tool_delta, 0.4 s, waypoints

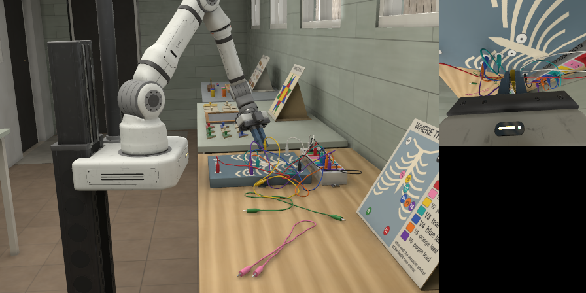R 141 404 1693, 32 81 -49, 84 0 54, 10. Base. Camera 1312, -1 23 97, 100 3 0

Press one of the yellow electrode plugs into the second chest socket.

R517500521499501501490
